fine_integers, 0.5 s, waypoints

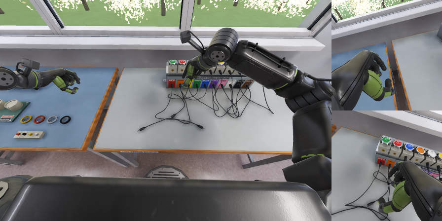R 494 -68 215, -13 39 -91, 97 -12 -20, 40, tips 15 9 116, 15 85 117, 6 44 74, -10 40 66, -21 40 59. L 468 416 192, 15 -40 -90, -98 -18 -8, 13, tips 17 -27 107, 17 -67 108, 6 -44 74, -10 -40 66, -21 -39 59. Base. Head 1 56. Camera 94 3 559, 56 1 -83, 2 -100 0
49365,-6774,21472,-20847,-17714,-2165,4012,1472,919,11611,1483,8482,11668,629,4379,7419,-979,4036,6608,-2109,3962,5921,46833,41572,19230,21900,-18549,5590,1280,1730,-2727,10650,1729,-6662,10762,620,-4352,7404,-978,-4032,6569,-2095,-3913,5939,0,0,0,213,9697

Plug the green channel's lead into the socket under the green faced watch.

46205,-3801,11117,-14603,-23036,-2418,4040,1500,900,11532,1487,8429,11652,631,4380,7430,-985,3970,6545,-2165,3964,5885,46855,41598,19228,21901,-18548,5592,1288,1655,-2751,10649,1693,-6669,10763,618,-4364,7426,-982,-4034,6581,-2093,-3866,5926,18,0,3,213,9693
